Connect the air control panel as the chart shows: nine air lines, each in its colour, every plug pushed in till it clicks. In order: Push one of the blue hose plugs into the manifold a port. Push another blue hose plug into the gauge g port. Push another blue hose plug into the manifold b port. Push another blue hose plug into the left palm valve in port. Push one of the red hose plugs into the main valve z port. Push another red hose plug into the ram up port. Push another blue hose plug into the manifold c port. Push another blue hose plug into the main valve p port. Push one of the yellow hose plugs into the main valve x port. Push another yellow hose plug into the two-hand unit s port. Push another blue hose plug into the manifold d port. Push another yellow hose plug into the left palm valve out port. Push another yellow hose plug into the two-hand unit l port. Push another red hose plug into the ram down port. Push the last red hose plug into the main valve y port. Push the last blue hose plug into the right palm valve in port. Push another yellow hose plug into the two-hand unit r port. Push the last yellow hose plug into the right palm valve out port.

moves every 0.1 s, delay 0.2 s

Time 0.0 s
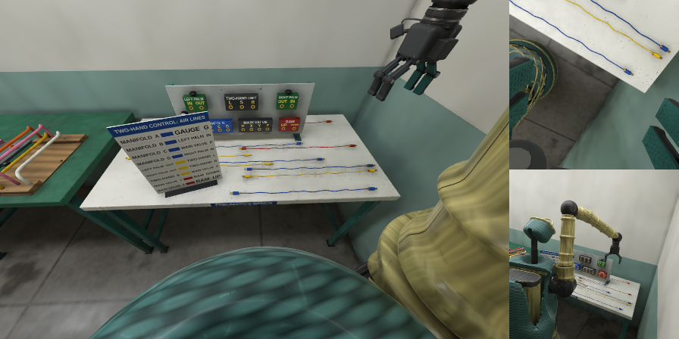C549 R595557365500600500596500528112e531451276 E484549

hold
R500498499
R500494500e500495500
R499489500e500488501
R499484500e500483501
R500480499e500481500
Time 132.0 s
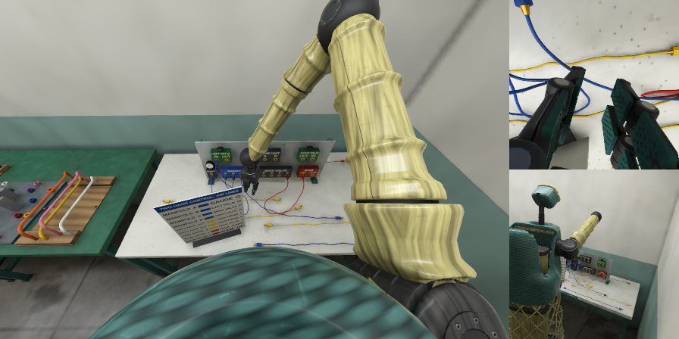C549 R497686374501600502589500455030e548519367 E484549

R526503486500518499500e498493496
R527503488500518499500e505496498
R527503490500517499500
R528503492500517499500
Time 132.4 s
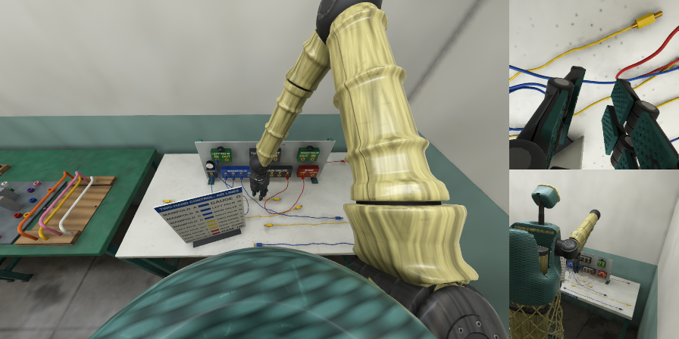C549 R509687368502600503573500432030e548516366 E484549

R529503493501518499500
R529503494501518499500
R528503495500518499500
R529504495500518499500
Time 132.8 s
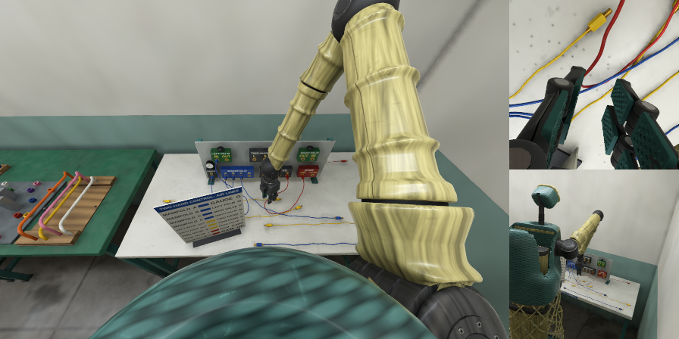C549 R522688365504600503552500415030e559517366 E484549

R529504495500517499500e538508500
R529503495500517499500e538508498
R529503494500518499500
R527503494500517499500
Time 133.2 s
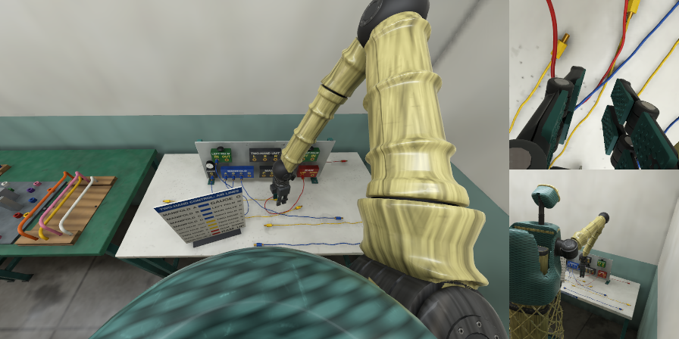C549 R534690363505600501527500404030e575521366 E484549

R524502495500515499500
R526502496500512499500
R533503495500507499500
R540504493
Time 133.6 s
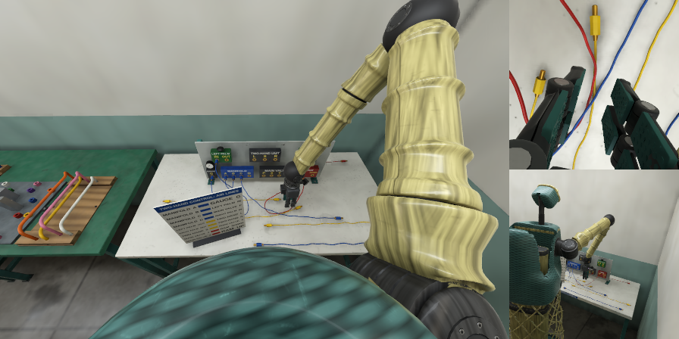C549 R547691361507600500504499400030e589523363 E484549

R547505491
R550505491
R550505491
R550505491
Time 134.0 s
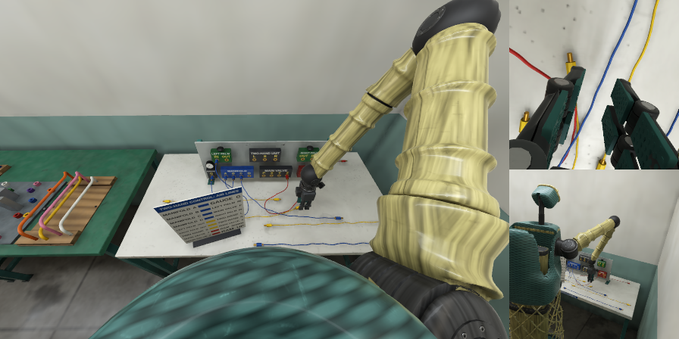C549 R566693358506600500502500400030e604523357 E484549

R550506491
R550506492e531501481
R548506492e528501482
R543507493e520502487
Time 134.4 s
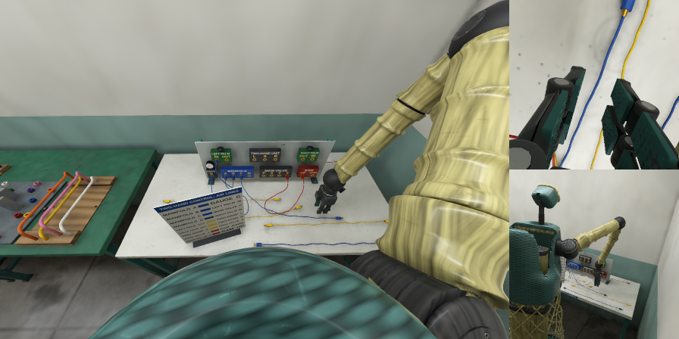C549 R589696354506600500502500400030e619523348 E484549

R534508494e515505491
R523509496e513507494
R511509498e509510498
R504507499e506508500
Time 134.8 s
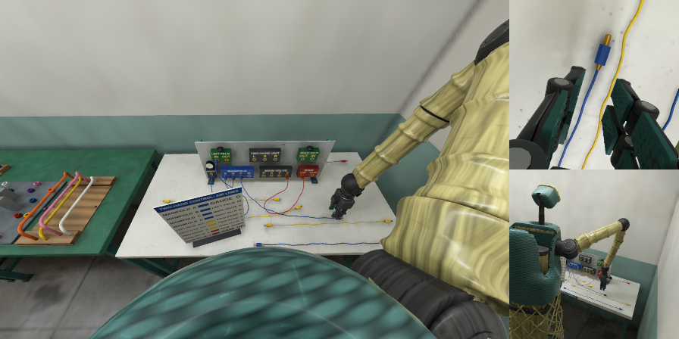C549 R605700352506600500502500400030e627525344 E484549

Re503504500
R499500500e501501500
hold
hold
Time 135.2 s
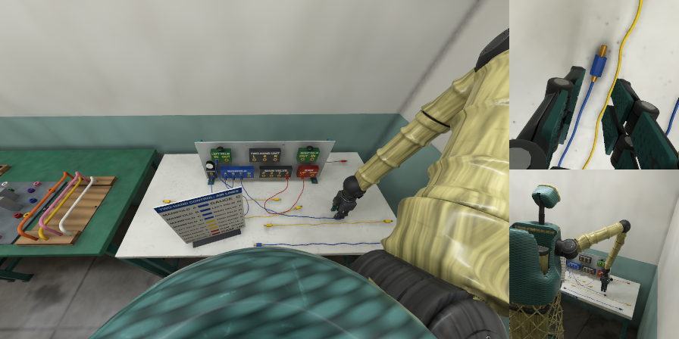C549 R606702351507600500502500400030e628528344 E484549

R500507500500501500493
R500515500
R500519500
R500520500
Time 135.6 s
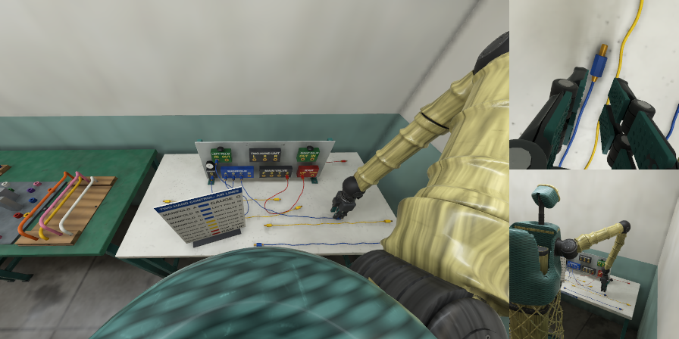C549 R606705352507600499501499400023e630531345 E484549

R500519499
R499515499
R499510500
R500506500
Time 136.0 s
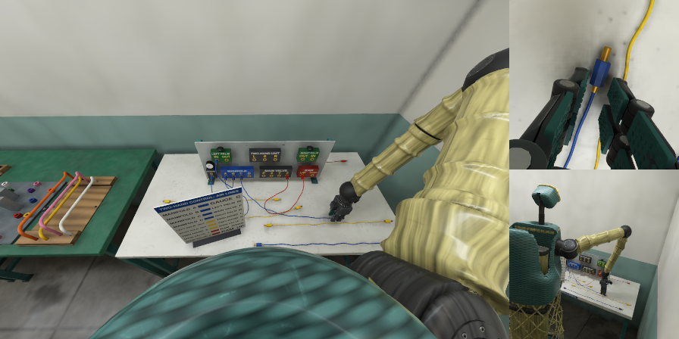C549 R606714351507600499501499400023e633540345 E484549

hold
R499501499
R499500499501500500477
hold
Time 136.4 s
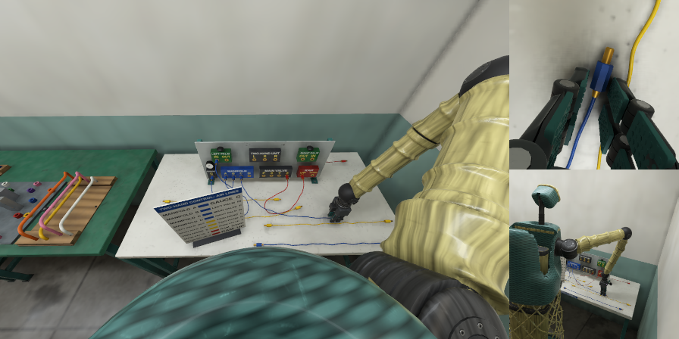C549 R606716352507600500501500400023e635543345 E484549

R500499500500500500500
hold
hold
hold
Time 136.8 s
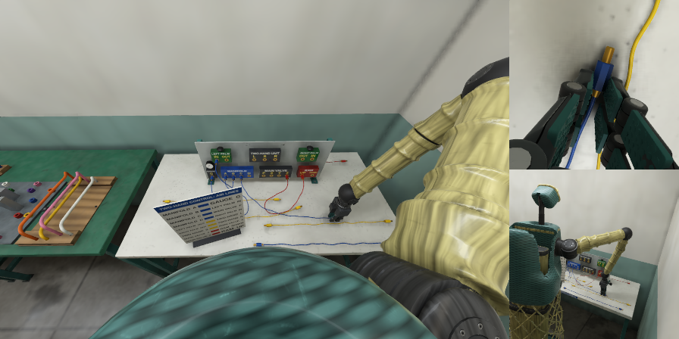C549 R606716352507600500501500400014e635543345 E484549

R499489499
R498478500500499500500
R493469502500495500500
R487464502500490499500
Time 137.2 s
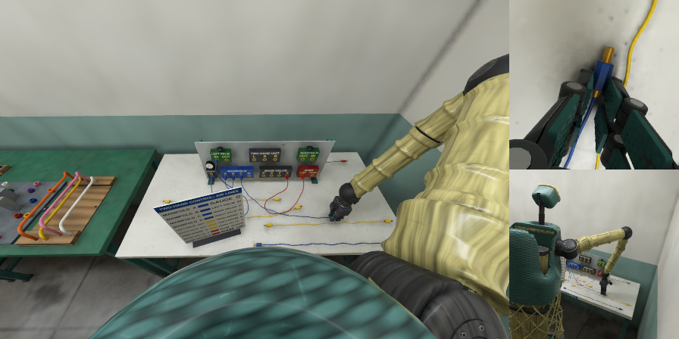C549 R605711352506600500502500400014e633538344 E484549

R480464504500486499500
R474468506499483500500
R468477508499482500500
R463485510499482500500
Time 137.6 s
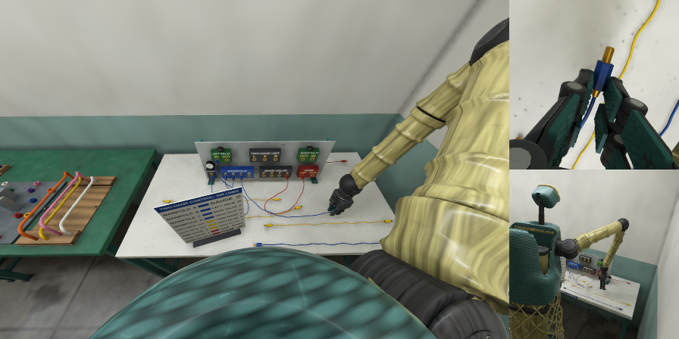C549 R598696354507600502522500402014e619521347 E484549

R461491510500482500500
R459495510500482500500
R459498510500483500500e465499515
R459499510500483501500e465500514
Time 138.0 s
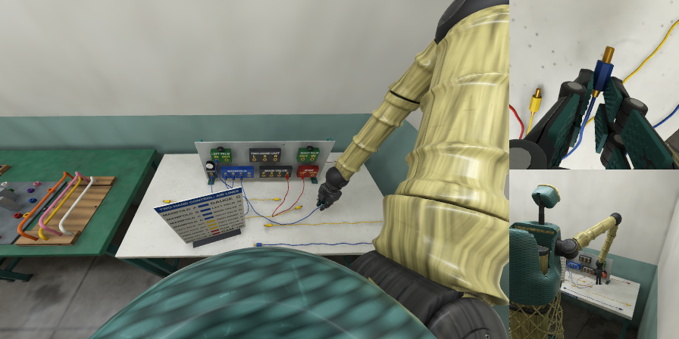C549 R581691358507600503548499412014e599516355 E484549

R459499510500482501500e461499513
R459499511500482501500e458499512
R459500510500482500500e455499511
R459499510500482500500e454498509
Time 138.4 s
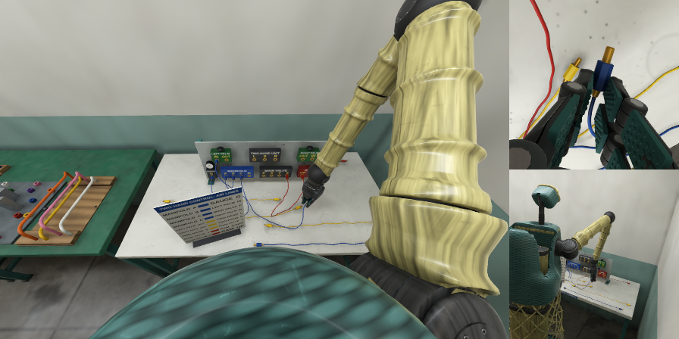C549 R563691362505600504570499429014e581515361 E484549

R459499510500483501500e452498506
R459499510501483501500e452498504
R460499510501482500500e451498502
R459499510500482500500e451498499
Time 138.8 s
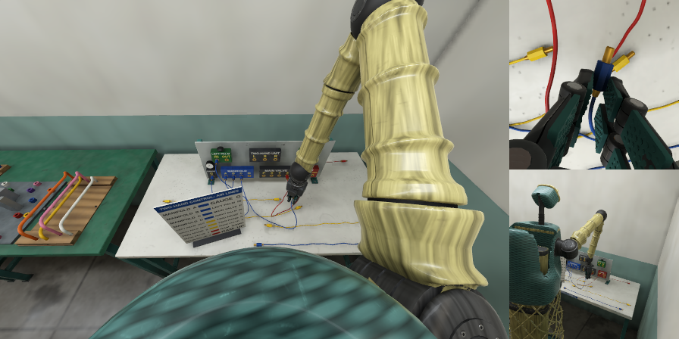C549 R545691366504600506587500450014e558514365 E484549

R459499510500482500500e450498496
R460498510500483501500e451498493
R464497508500484501500e456497492
R469495508500486500500e463496491
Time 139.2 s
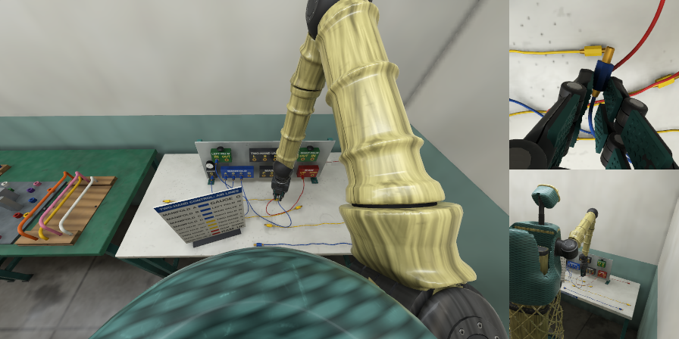C549 R527691371502600507597500476014e535513363 E484549

R477494508500489500500e472495491
R484495509500491501500e480496492
R491501513500491501500e489503498
R497508517500492500500e494510504
